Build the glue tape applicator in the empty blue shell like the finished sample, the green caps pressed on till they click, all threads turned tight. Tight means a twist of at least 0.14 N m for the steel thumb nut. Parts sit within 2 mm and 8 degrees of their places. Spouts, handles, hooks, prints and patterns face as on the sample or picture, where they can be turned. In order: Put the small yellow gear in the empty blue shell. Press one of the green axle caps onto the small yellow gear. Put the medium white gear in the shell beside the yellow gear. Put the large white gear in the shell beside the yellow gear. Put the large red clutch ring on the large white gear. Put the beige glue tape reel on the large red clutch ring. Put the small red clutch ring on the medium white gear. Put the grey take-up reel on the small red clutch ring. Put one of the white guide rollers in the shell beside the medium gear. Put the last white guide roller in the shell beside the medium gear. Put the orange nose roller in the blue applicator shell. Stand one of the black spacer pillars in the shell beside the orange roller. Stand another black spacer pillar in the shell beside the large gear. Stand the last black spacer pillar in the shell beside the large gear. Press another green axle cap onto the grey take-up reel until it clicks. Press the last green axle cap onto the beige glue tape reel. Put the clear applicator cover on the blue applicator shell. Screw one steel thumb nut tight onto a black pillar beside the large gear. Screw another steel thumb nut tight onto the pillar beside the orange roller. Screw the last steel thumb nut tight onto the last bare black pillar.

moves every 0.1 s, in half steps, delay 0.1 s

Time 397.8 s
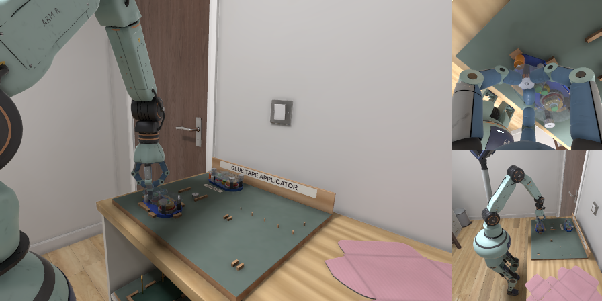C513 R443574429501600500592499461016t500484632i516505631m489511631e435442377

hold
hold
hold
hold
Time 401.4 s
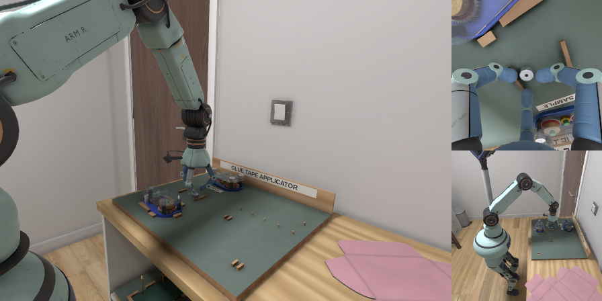C513 R478577437500600500522500598030t500477633i520511633m480511633e452453381

R500522500
R500518500
R502510499
hold
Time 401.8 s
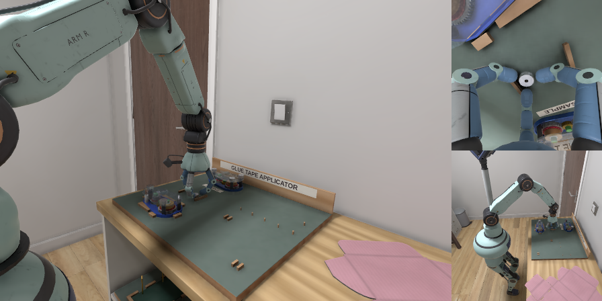C513 R478582437500600500522500598030t500477633i520511633m480511633e453455383

R500500500
hold
Rt500504500i497499500m503498500
Rt500506500i496498500m504497500
Ri496498500m505497500
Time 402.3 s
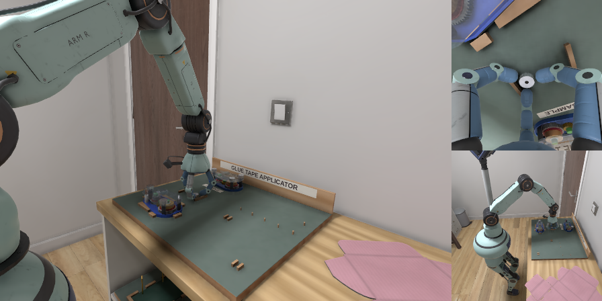C513 R478582436500600500522500598027t500479633i519511633m482511633e453455383

Rt500504500i496498500m505497500
Rt500504500i496498500m505498500
Ri496498500m505497500
Rt500500499i499499499m502499499
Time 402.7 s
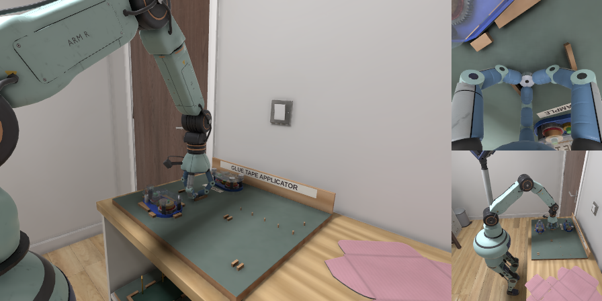C513 R478582437500600500522500598016t500484634i515509633m487508634e453455383

Rt500502497i496498497m504497496
Rt500503496i494497495m506496494
Rt500503498i495498497m504498497
hold
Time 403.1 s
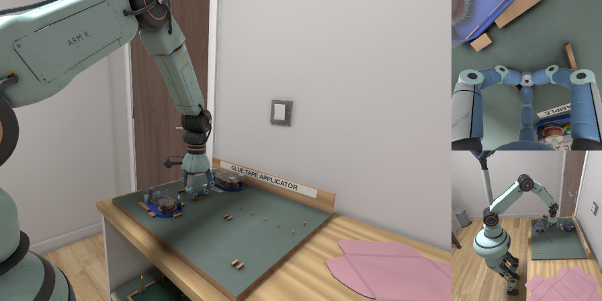C513 R478582436500600500522500598016t500484632i514508632m487507632e453455383

Ri496498498
hold
Rt500502499
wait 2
R500492500
R500480500
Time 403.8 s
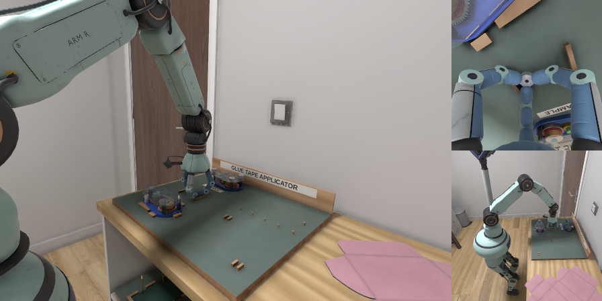C513 R478581436500600500522500598015t500484632i514508632m487507632e453455383

R500468500500490500500
R500462500500478500500
R500456500500470500500
R499456498500466500500
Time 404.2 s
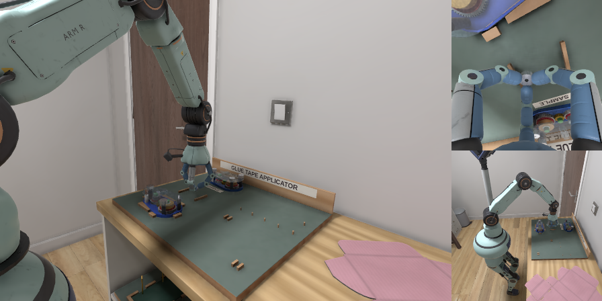C513 R478573436500600500508500600015t500484632i514508632m488507632e451450379

R498452494500464500500
R494454485498464501500
R491462474500466500500
R487470465500466500500i496497497m503497497
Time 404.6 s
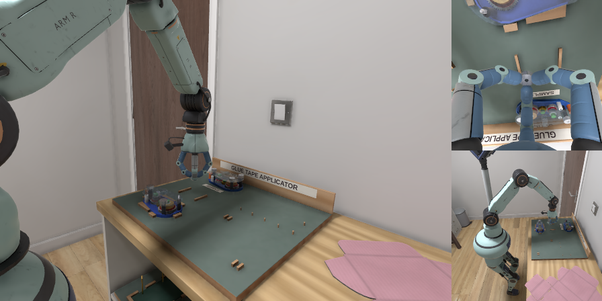C513 R477564434500600500484500599015t500484632i514508632m488507632e450446376

R483482458500464500500
R481492452500464500500
R481498452498466501500
R483500453498466501500
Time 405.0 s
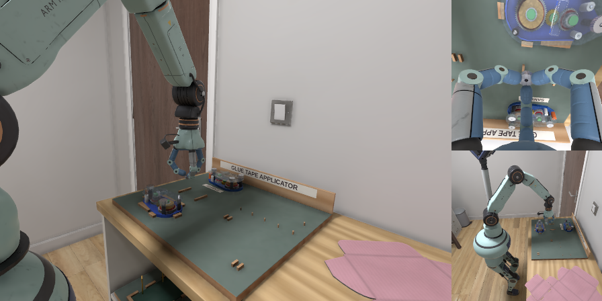C513 R473561423500600500456500590015t500483633i514508632m487507632e446437367

R484500455500464500500
R485500459500464500500
R488506467498464501500
R492512476498466501500
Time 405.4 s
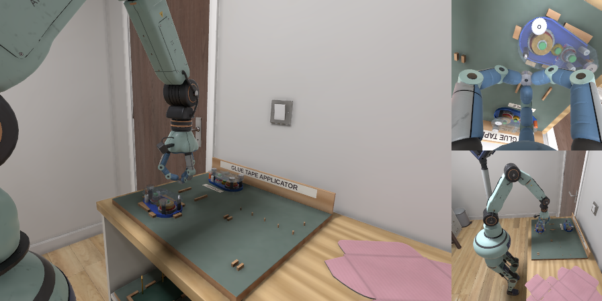C513 R470561415501600500436500577015t500483633i514508632m487507632e445434363

R495514486498466501500
R499512496500466500500
R499508498500476500500
hold
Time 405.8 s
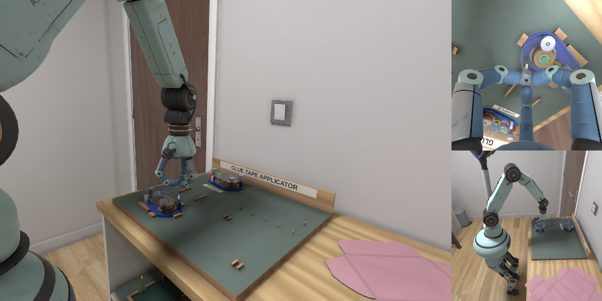C513 R469564413500600500418500557015t500483633i514508632m487507632e445434363

hold
R500502500
R500504500
R500508500
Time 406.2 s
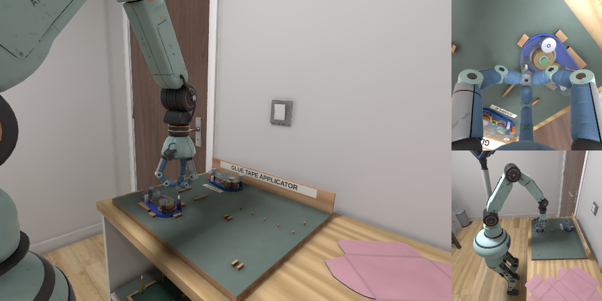C513 R469564413500600500418500557015t500483633i514508632m487507632e445434363

R500510500t500504498i497497498m503497499
R500510500
R499510498
R500510497
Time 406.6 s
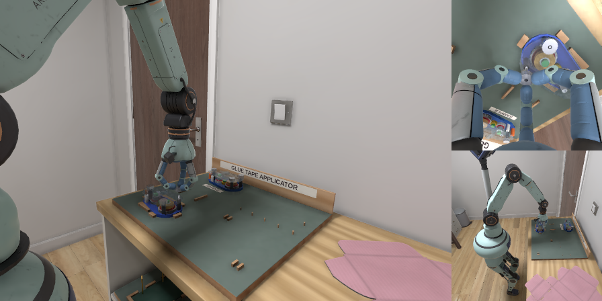C513 R469567413500600500418500557015t500483633i514508632m487507633e446435365

R502510499
R500510500
R498508501
R500506503
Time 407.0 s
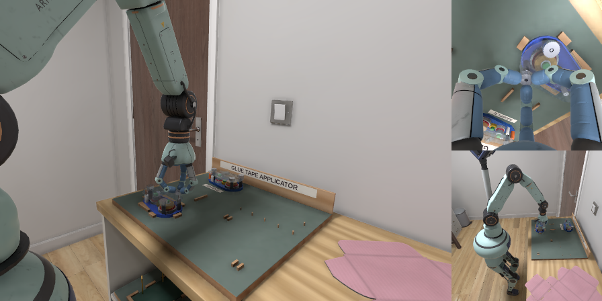C513 R469569412500600500418500557015t500483633i514508632m487507633e446436366

R501508502
R500500500t500504497
hold
hold
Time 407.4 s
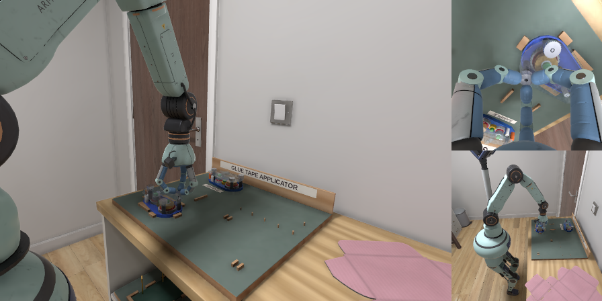C513 R469569413500600500418500557015t500483633i514508632m487507633e446437366

hold
hold
hold
R501490502
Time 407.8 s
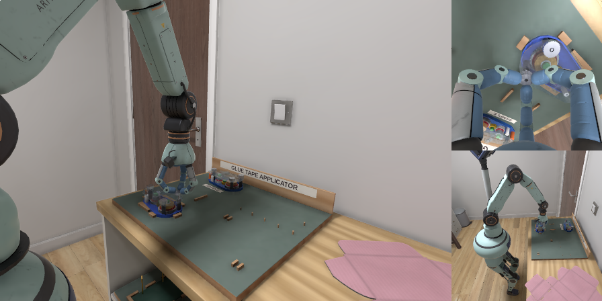C513 R469569413500600500418500557015t500483632i514508632m487507633e446437366

R501480502
R500476500
R499478498
R498486501
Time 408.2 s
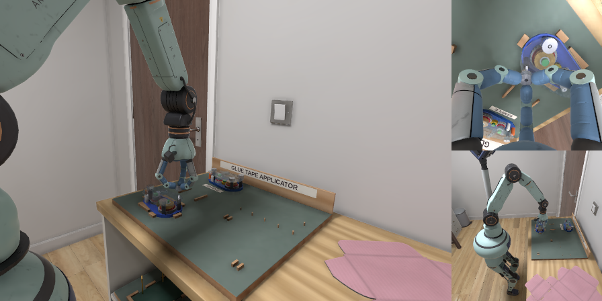C513 R469565413500600500418500557015t500483632i514508632m487507633e445435364

hold
hold
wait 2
R502504499
R502508499
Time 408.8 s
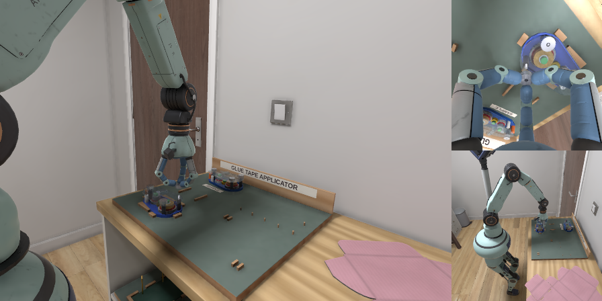C513 R469564413500600500418500557015t500483632i514508632m487507633e445434363

R500512500
R500510500
R500510500
R499510498
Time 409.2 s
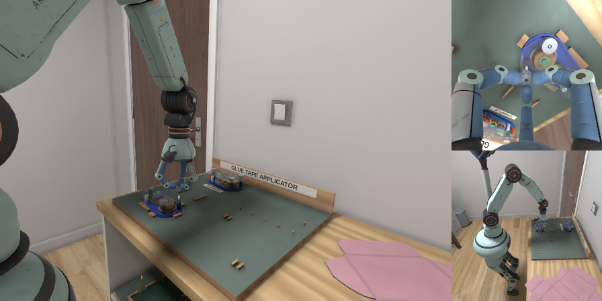C513 R469566413500600500418500557015t500483632i514508632m487507633e446435365

R499510498
R500510500
R500508503
R500508503
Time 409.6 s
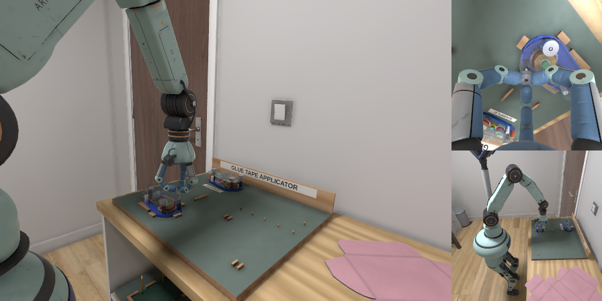C513 R469568413500600500418500557015t500483632i514508632m487507633e446436366

R501508502i498496498m503497497
R500508500
R499510498
R499510498
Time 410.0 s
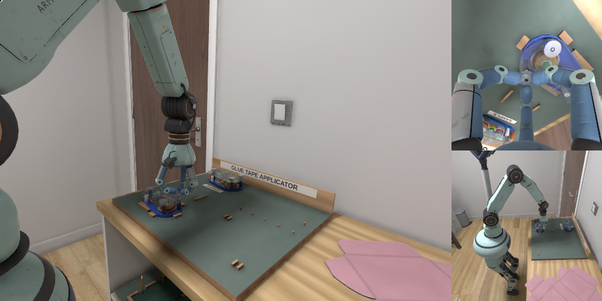C513 R469570413500600500418500557015t500483632i514507632m488506632e447437367

R499506498
hold
hold
R500500500500522500500
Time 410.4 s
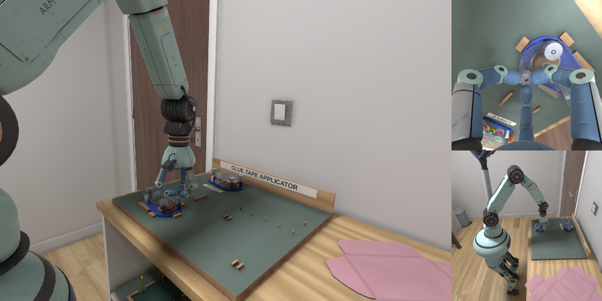C513 R469571413500600500418500557015t500483632i515507632m488506632e447438367

R500500500500550500500t500505497i496497497m503497497
R499500498500578500500m503496497
R497500500502596499500i496498498m502497498
R497500500499608498500i496497497m503496497
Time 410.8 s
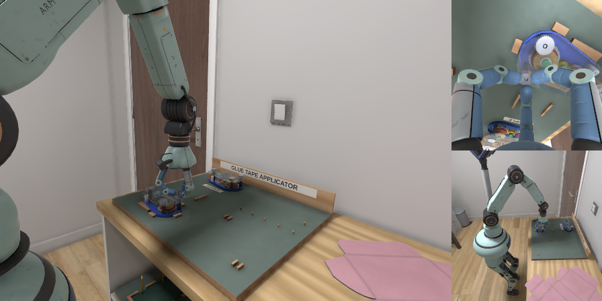C513 R469571413500600500449500586015t500483632i514507632m487506632e447438367

R497502500499610498500i496496497m504496497
R498502501500608500500t500506496m505496496
R497500500500610500500t500505497
R497500500499608498500
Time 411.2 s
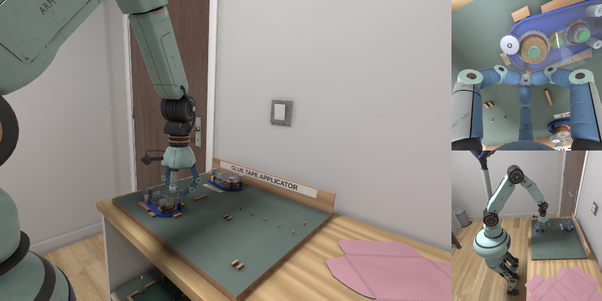C513 R469571413500600500519500598015t500483632i514507632m486505632e447438367

R496502501499608498500t500506497
R496502501502608499500
R497500502502612499500
R497500502500610500500
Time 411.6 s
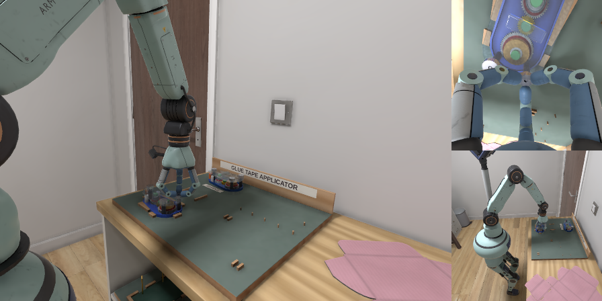C513 R469571412501600500584499554015t500484632i513507632m486506632e447438367

R497502502499610498500
R497502502499610498500
R497500502500608500500
R498500504502610499500
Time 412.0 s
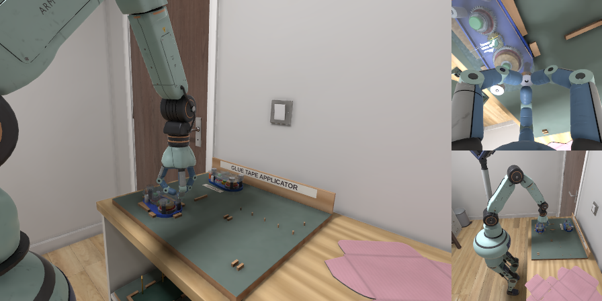C513 R469571412501600499597499475015t500485632i514507632m486507632e447438367

R498502504500608497500
R497502502499610498500
R498500501500610500500i495496496
R500500503500610500500
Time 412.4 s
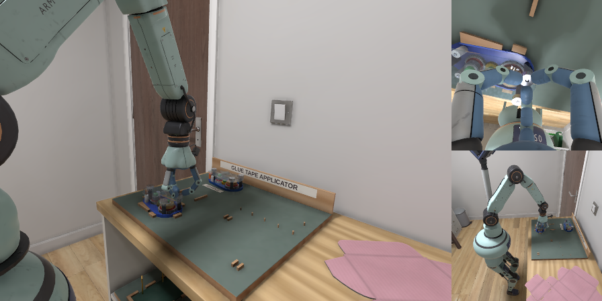C513 R469571412501600499548499412015t500485632i515507632m487507632e447438368

R498502501499602498500
R498500501499564498500
R498500501500524500500
hold
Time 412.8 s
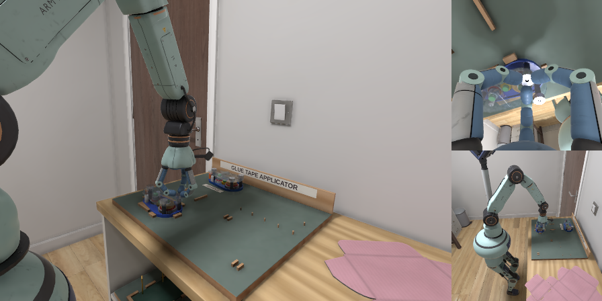C513 R469571413500600499481499402015t500485632i515507632m487507632e447438368

hold
R498502501500492500500t500503498i495498497m504495497
R498504501500484500500t500501499i498499499m501498499
R498504501500468500500t500499500i501500500m499501500
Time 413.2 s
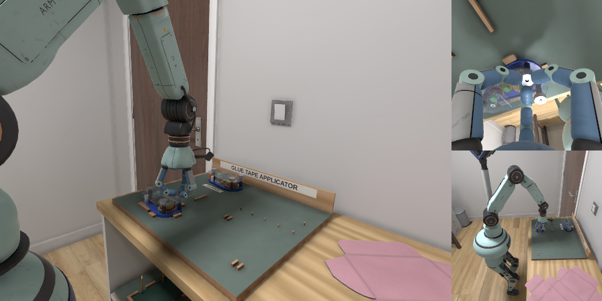C513 R469571413500600499482499402015t500485632i515507632m487507632e447438368

R498502501500448500500t500497500i503501500m497502500
R500502503500422500500t500496500i504501500m497503500
R501502502501404502500m497502500
R500500500501396502500t500498500i501501500
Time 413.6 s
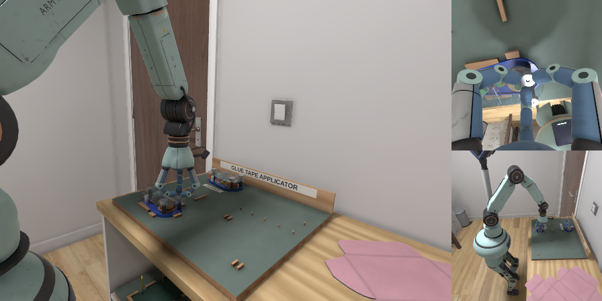C513 R468572413501600499530499404021t500481632i518508632m484509632e447438368

R502500499500396500500m498501500
R500500500500394500500i499502501
R500500500500392503500t500499501m499501501
R500500500500394503500
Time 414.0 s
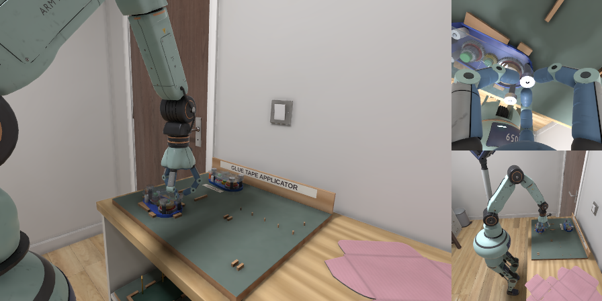C513 R468572413501600499583499445024t500480632i518509632m482510632e447438368

R502500499500396500500
R500500500500394500500
R500500500501396502500
R500500500501394502500
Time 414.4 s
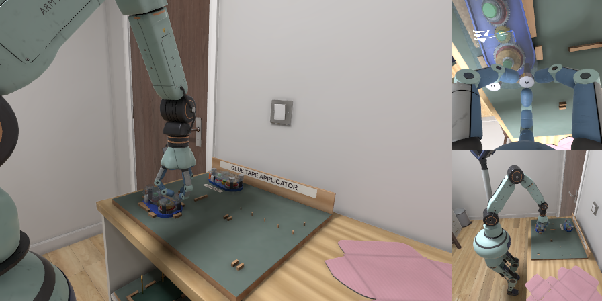C513 R468572413501600500595499531025t500479633i518510633m482510633e447438368

R500500500500394500500
R500500500498394501500
R500500500498394501500
R500500500501394502500
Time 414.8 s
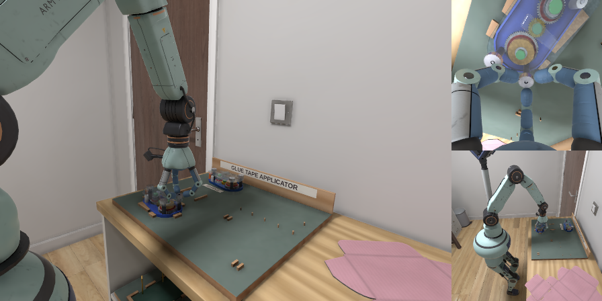C513 R469572413501600500553500585025t500479633i518510633m482510633e447438368

R500500500501394502500
R502500499500394500500
R500500500500394500500
R500500500498392501500
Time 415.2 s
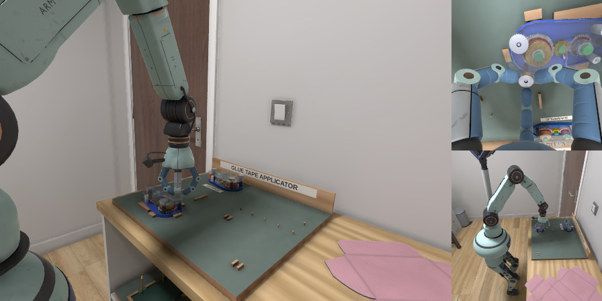C513 R469572413501600500468500595025t500479633i518510633m482510633e447438367

R500500500498392501500
R500500500501394502500
R500500500501394502500
R500500500500394500500
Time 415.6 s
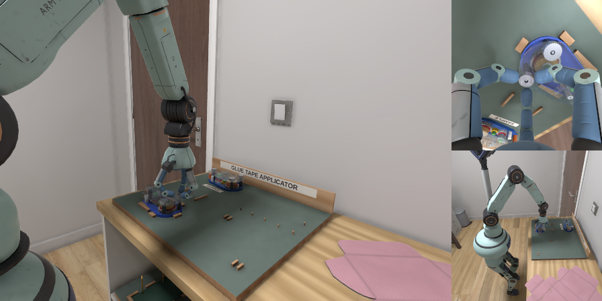C513 R469572413500600500410500543025t500479633i518510633m482510633e447438368

R500500500500394500500
R500500500501396502500
R500500500501396502500
R500500500500394500500
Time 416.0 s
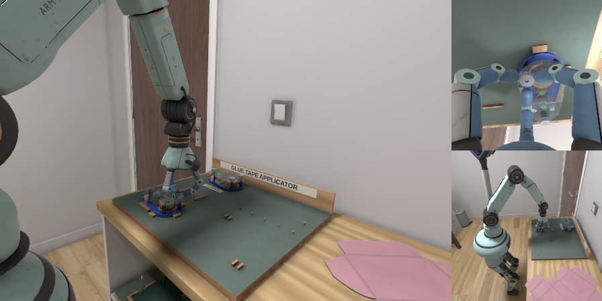C513 R469572413500600500403500474025t500479633i518510633m482510633e447438368

R500500500500402500500
R500500500500438500500
R500500500500480500500
hold
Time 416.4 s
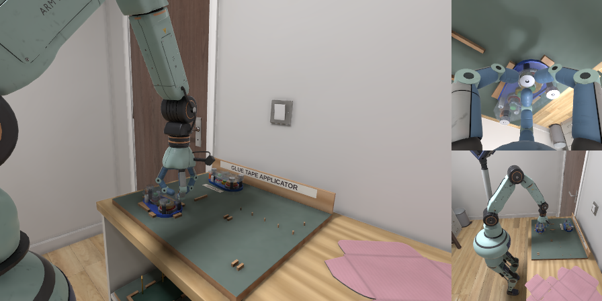C513 R469572413500600499440500420025t500479633i518510633m482510633e447438368

hold
R500500500500506500500t500505500i495497500m505497500
R502500499500514500500
R502502499500532500500t500505500i495497500m505497500
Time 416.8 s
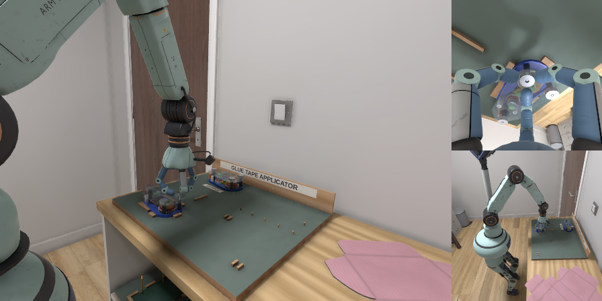C513 R469572413500600499438500422021t500482633i516509633m484509633e447438368

R500502500500552500500t500504500i499500500m505497500
R500502500500574500500t500500499i497499498m502499498
R500504500499594498500t500502497i494497496m505497496
R500506500499606498500
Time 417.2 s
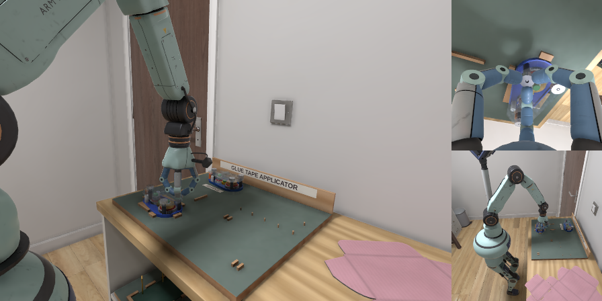C513 R469572413500600500410500457016t500484633i514508633m486508633e447438368

R500504500499606498500i495498497m504497497
R500504500500608500500t500502499
R500504500500606500500
R500502500499606498500
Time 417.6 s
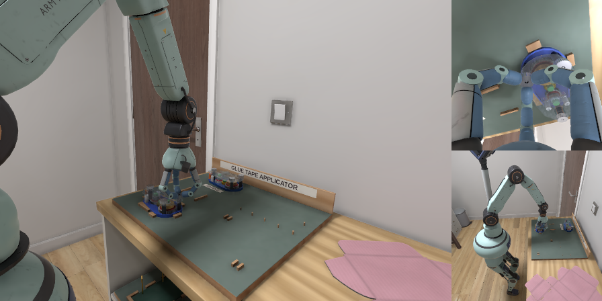C513 R469572413500600500406500535016t500484632i514507632m487508632e448438368

R500502500499604498500
R500504500500606500500
R500504500500606500500
R500502500499606498500
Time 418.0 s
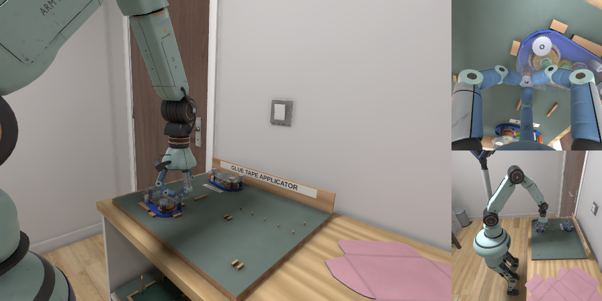C513 R469572413500600500459500591016t500484632i514507632m487508632e447438368

R500502500499606498500
R500504500499606498500
R500504500500608500500
R500502500502606499500
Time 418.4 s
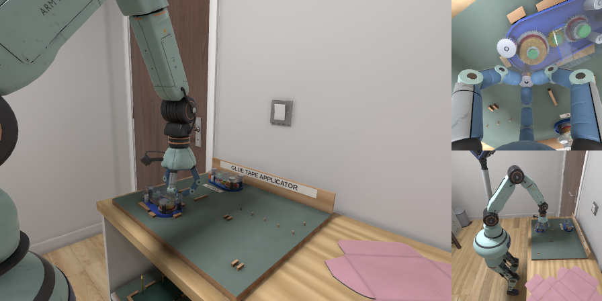C513 R469572413501600500527500596016t500484632i514507632m487508632e447438368

R500502500499606498500
R498504501499604498500
R498504501500608500500
R500502500500606500500
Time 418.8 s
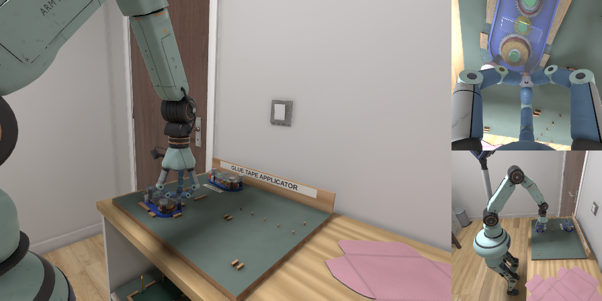C513 R469572413501600499592499540016t500484632i514507632m486508632e447438368

R500502500499606498500
R500504500499606498500
R500504500500606497500i495499498m504496498
R498502501500606497500
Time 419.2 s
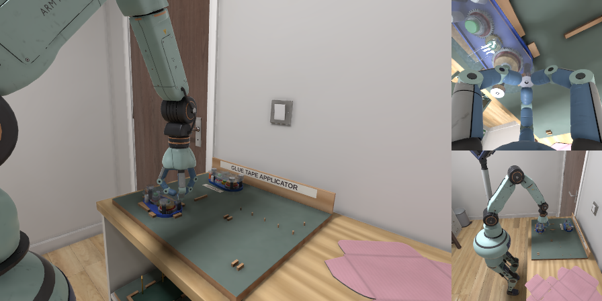C513 R469572412500600499596499471016t500484632i514507632m486508632e447438368

R498502501500606500500
R500504500500604500500
R500504500499606498500
R500502500499608498500
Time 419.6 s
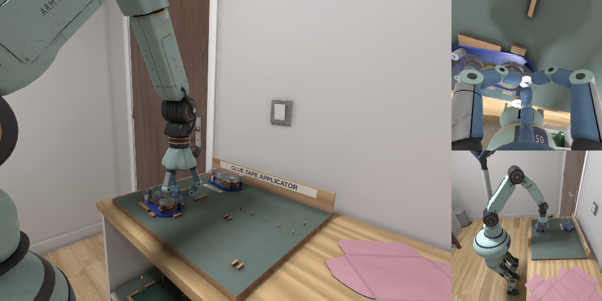C513 R469572412500600499538499407016t500484632i513508632m486507632e447438368

R498504501500600500500
R498504501500564500500
hold
hold
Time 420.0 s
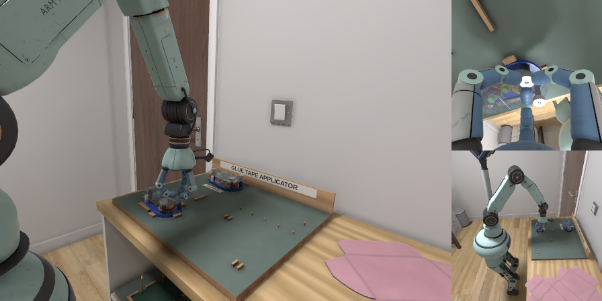C513 R469572412500600499482499402016t500484632i514508632m486507632e448438368

hold
R500500500500494500500t500501500i498499499m502498499
R500498500500486500500t500501500i499500500m501500500
R500500500500468500500t500498500i502501500m498501500
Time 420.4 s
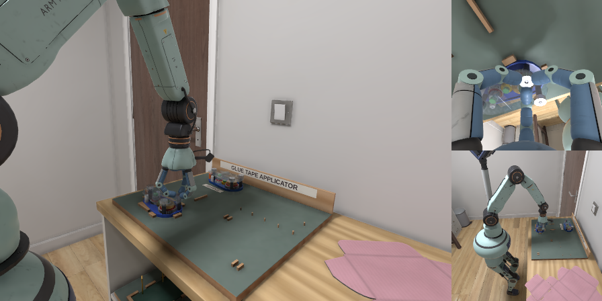C513 R469572412500600499483499401016t500484632i514508632m486507633e447438368

R498500501500448500500t500496500i503502500m497502500
R500500500500424500500
R501500502501404502500t500499500
R500500500501398502500t500499500i502500500m499501500
